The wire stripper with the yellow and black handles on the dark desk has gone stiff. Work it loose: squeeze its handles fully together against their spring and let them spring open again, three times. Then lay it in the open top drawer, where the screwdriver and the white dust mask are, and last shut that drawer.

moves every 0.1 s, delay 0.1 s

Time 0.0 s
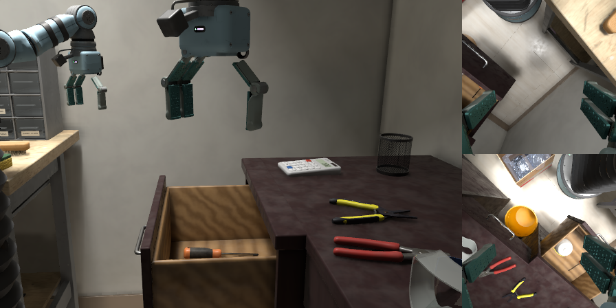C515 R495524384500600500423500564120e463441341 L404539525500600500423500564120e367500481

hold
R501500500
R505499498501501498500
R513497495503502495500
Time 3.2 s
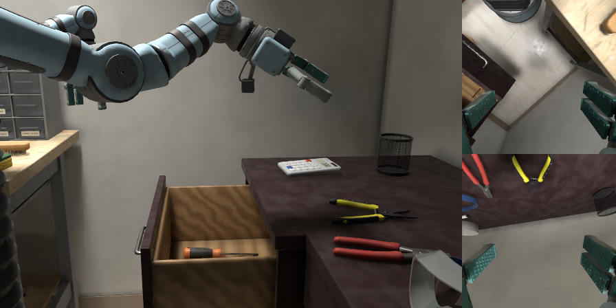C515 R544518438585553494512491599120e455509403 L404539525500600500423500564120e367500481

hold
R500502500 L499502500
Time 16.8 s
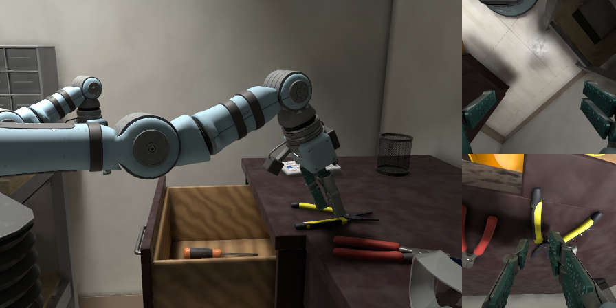C515 R547567423542589518472494596032e471532388 L404583525500600500423500564120e367545481

R502512498
R502513498499501501500
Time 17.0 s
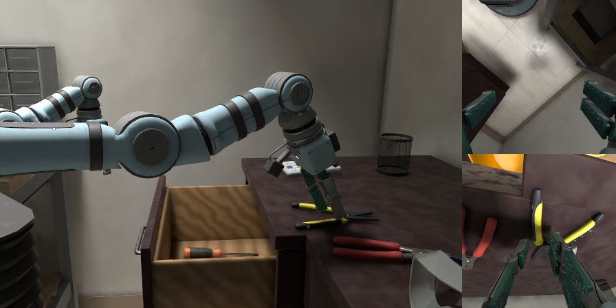C515 R547569422541589518472493596032e471532387 L404583525500600500423500564120e367545481

R501510499
R500505500
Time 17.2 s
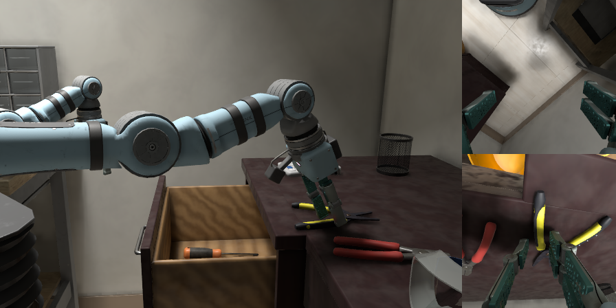C515 R548572422540590517473494596032e471531388 L404583525500600500423500564120e367545481

hold
hold
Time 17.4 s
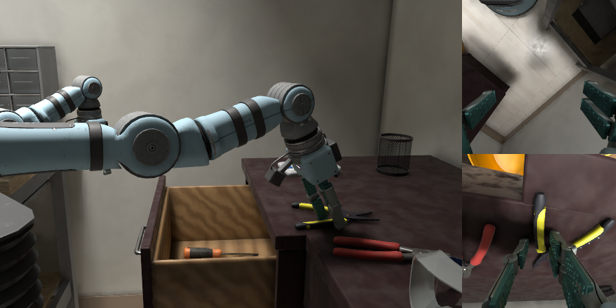C515 R548572422541590517473494596032e471532388 L404583525500600500423500564120e367545481

R500500500500500500475
hold
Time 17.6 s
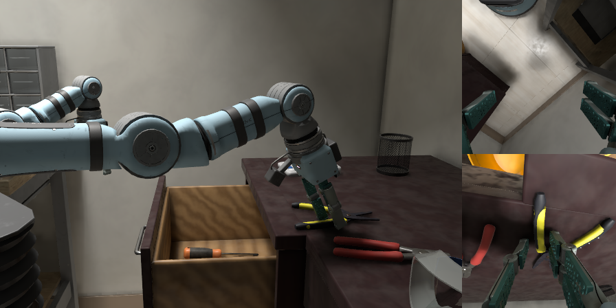C515 R548572422541590517473494596031e471532388 L404583525500600500423500564120e367545481

hold
hold
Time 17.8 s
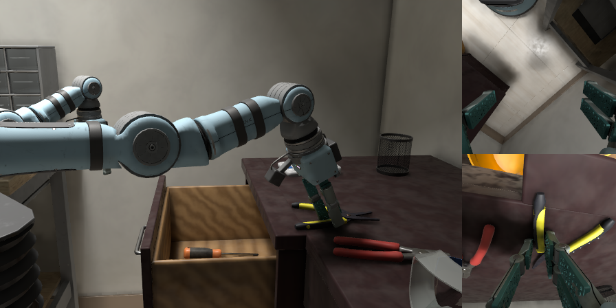C515 R548572422541590517473494596014e471532388 L404583525500600500423500564120e367545481

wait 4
R500499500
R500497500
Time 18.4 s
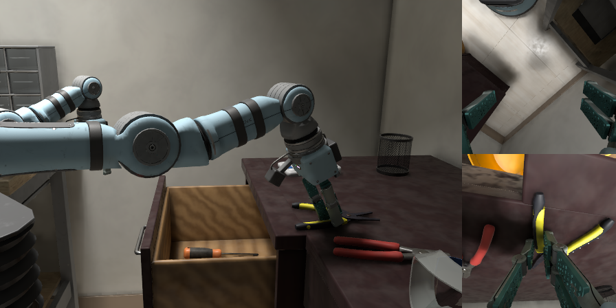C515 R548572422541590517473494596014e471532388 L404583525500600500423500564120e367545481

R500493500
R499488500
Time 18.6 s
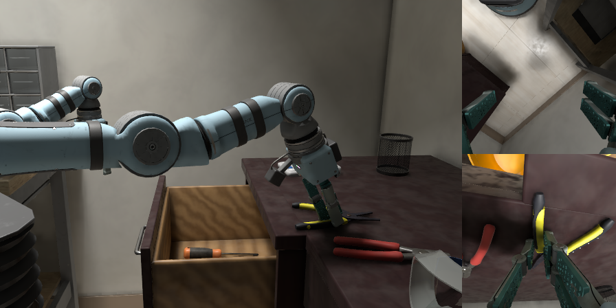C515 R548572422541590517473494596014e471531388 L404583525500600500423500564120e367545481

R499485500
R499489500
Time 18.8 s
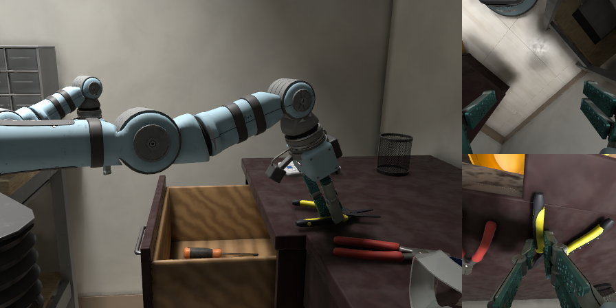C515 R548569422541590517473494596014e471529388 L404583525500600500423500564120e367545481

hold
R500499500
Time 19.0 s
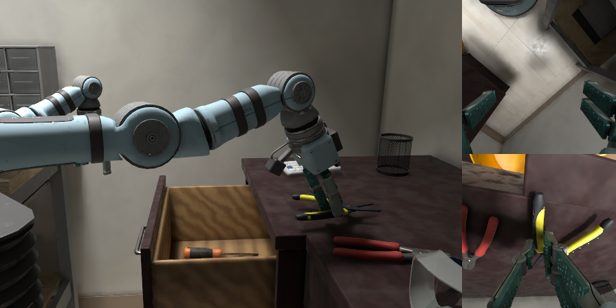C515 R548567422541590517473494596014e471528388 L404583525500600500423500564120e367545481

hold
hold
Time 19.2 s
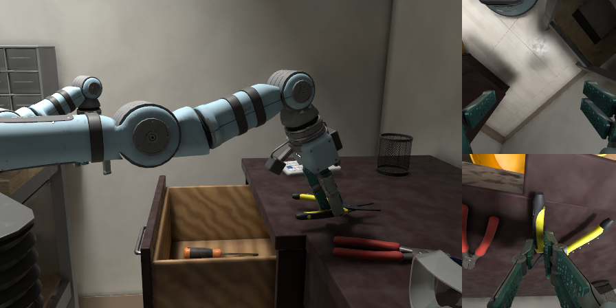C515 R548567422541590517473494596014e471528388 L404583525500600500423500564120e367545481

R487497510501497500500
R473496520501494500500
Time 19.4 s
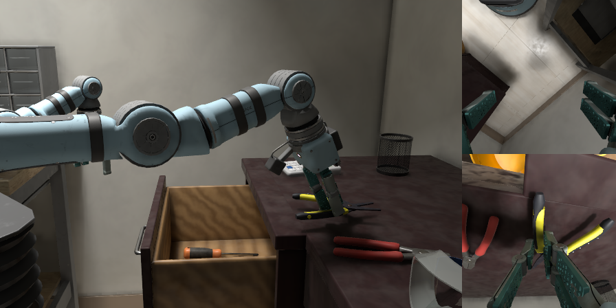C515 R546566423540590518472494596014e470531388 L404583525500600500423500564120e367545481

R461498527500490500500
R456501529500486500500
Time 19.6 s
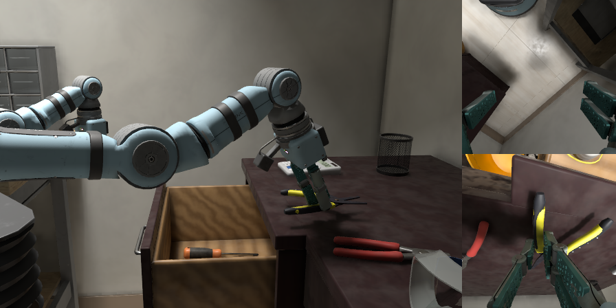C515 R538566429540589521466494594014e468540390 L404583525500600500423500564120e367545481

R454502530500484500500
R453502530501483500500
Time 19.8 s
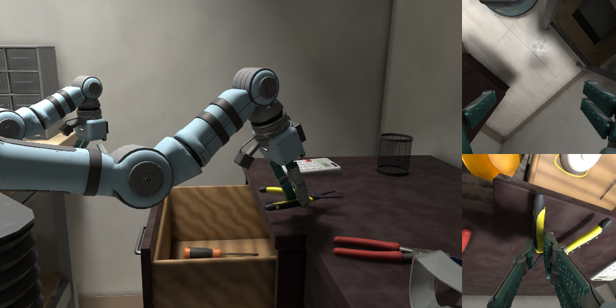C515 R529566435539589525455495589014e466547391 L404583525500600500423500564120e367545481

R452501531501482500500
R453501530501482500500
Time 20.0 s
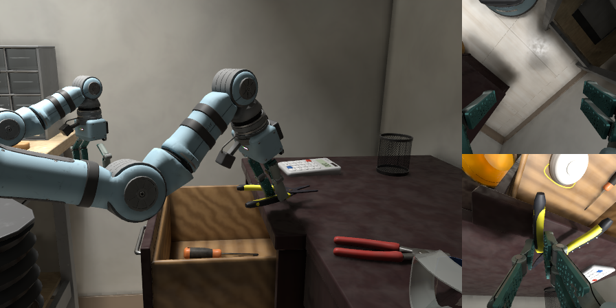C515 R519566441536588530445495583014e462553393 L404583525500600500423500564120e367545481

R454501530501482501500
R456502529501483501500
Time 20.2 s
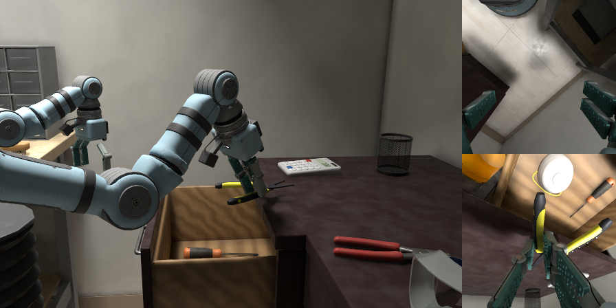C515 R510567448533588535435494575014e459556396 L404583525500600500423500564120e367545481

R461505528500486500500
R467510527500489500500
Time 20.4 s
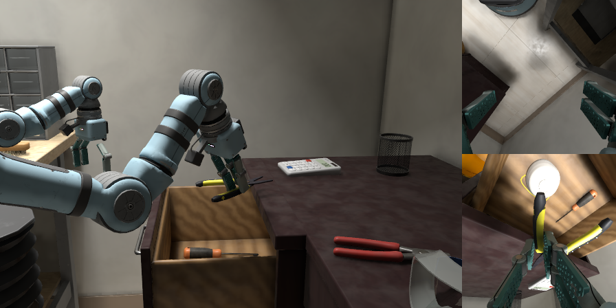C515 R501568453529588538427495568014e455558400 L404583525500600500423500564120e367545481

R475517525500493501500
R482523523500496501500
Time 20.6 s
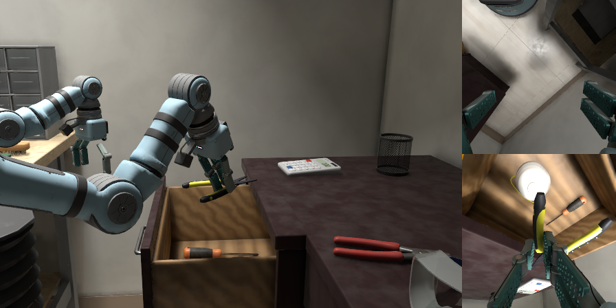C515 R496571459527588539424495564014e450560403 L404583525500600500423500564120e367545481

R488533521500499501500
R492541520500501501500
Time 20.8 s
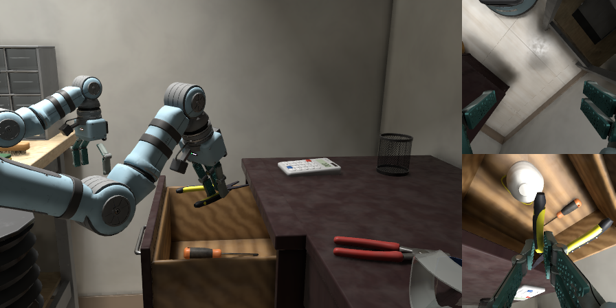C515 R493577463526588539423495563014e447563405 L404583525500600500423500564120e367545481

R496548518500502501500
R498550515500502501500
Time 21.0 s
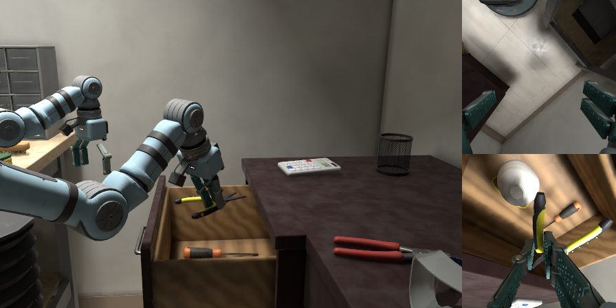C515 R492587467525589538424494565014e444565405 L404583525500600500423500564120e367545481

R499552512499501501500
R499552511499501501500
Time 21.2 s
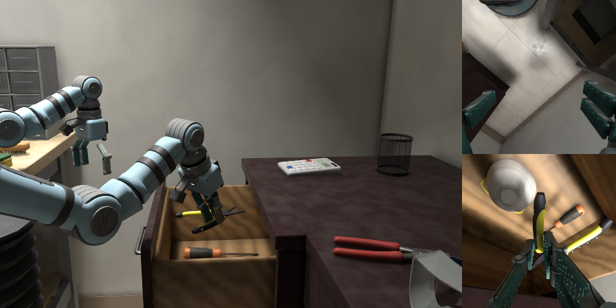C515 R492598470525590537425494565014e442567406 L404583525500600500423500564120e367545481

R499550509499501501500
R499543506500500501500
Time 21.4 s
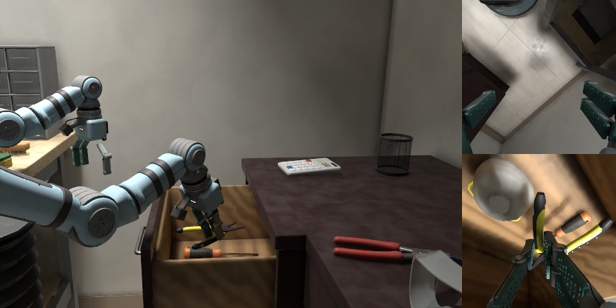C515 R492609473524590535425494566014e441567406 L404583525500600500423500564120e367545481

R498538504500499501500
R498534503499498501500
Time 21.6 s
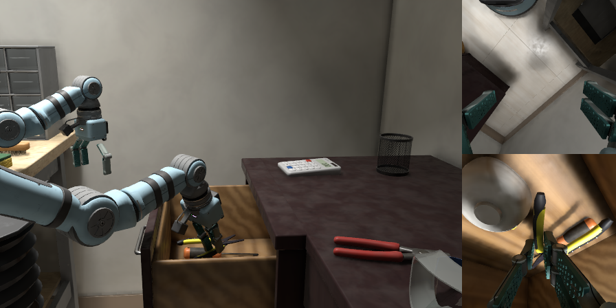C515 R492618474523591535425494565014e441567406 L404583525500600500423500564120e367545481

R498528502
R498522502500499501500
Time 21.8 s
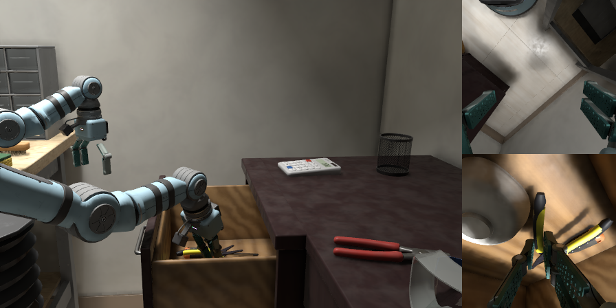C515 R491624474522591534424494564014e441565408 L404583525500600500423500564120e367545481

R498516502500499501500
R499511501
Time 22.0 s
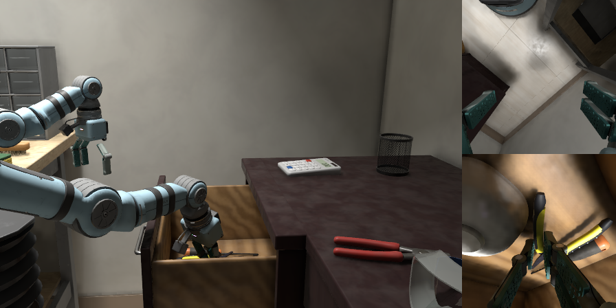C515 R491628475521591534423494564014e442563409 L404583525500600500423500564120e367545481

R500505500500499500500
hold
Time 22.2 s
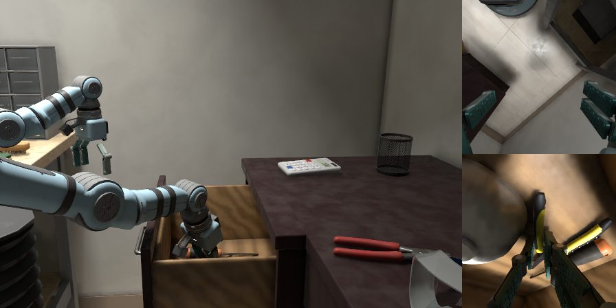C515 R491630475521592534423494563014e443561409 L404583525500600500423500564120e367545481

hold
hold
R500500500500500500516
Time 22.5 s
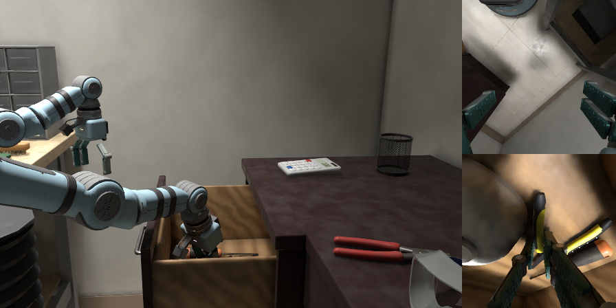C515 R491630475521592534423494563014e443561409 L404583525500600500423500564120e367545481

hold
hold
